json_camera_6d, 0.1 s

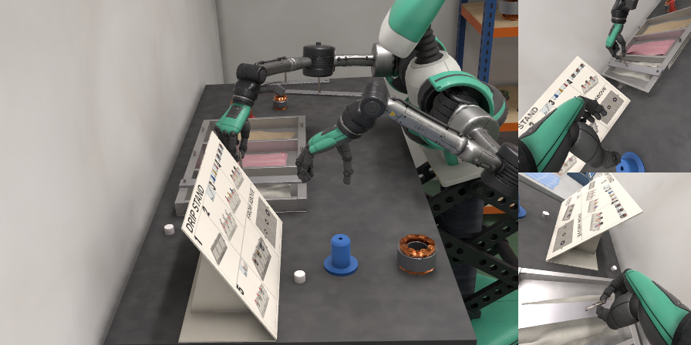R -54 -44 1653, 7 89 45, -57 41 -71, 1, tips 15 36 124, 16 58 124, 7 45 63, -10 43 56, -22 42 51. L 150 7 1361, 7 88 47, 90 14 -40, 71, tips 15 -4 125, 21 -90 126, 4 -90 126, -13 -90 122, -27 -92 108. Base. Camera 845, -7 -88 -46
{"right": {"position": [-0.054, -0.044, 1.653], "rotation": [0.819, 0.208, -0.535, -0.570, 0.408, -0.713], "gripper": 0.001, "thumb": [0.015, 0.036, 0.124], "index": [0.016, 0.058, 0.124], "middle": [0.007, 0.045, 0.063], "ring": [-0.010, 0.043, 0.056], "little": [-0.022, 0.042, 0.051]}, "left": {"position": [0.150, 0.007, 1.361], "rotation": [0.424, -0.450, 0.786, 0.903, 0.143, -0.405], "gripper": 0.071, "thumb": [0.015, -0.004, 0.125], "index": [0.021, -0.090, 0.126], "middle": [0.004, -0.090, 0.126], "ring": [-0.013, -0.090, 0.122], "little": [-0.027, -0.092, 0.108]}, "base": [0.000, 0.000, 0.000]}

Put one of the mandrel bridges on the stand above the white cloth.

{"right": {"position": [-0.053, -0.044, 1.653], "rotation": [0.819, 0.208, -0.535, -0.570, 0.408, -0.713], "gripper": 0.004, "thumb": [0.015, 0.032, 0.124], "index": [0.016, 0.061, 0.125], "middle": [0.007, 0.044, 0.068], "ring": [-0.010, 0.042, 0.060], "little": [-0.022, 0.041, 0.053]}, "left": {"position": [0.150, 0.007, 1.360], "rotation": [0.424, -0.450, 0.786, 0.903, 0.143, -0.405], "gripper": 0.070, "thumb": [0.015, -0.004, 0.125], "index": [0.021, -0.090, 0.126], "middle": [0.004, -0.090, 0.126], "ring": [-0.013, -0.090, 0.122], "little": [-0.027, -0.091, 0.109]}, "base": [0.000, 0.000, 0.000]}
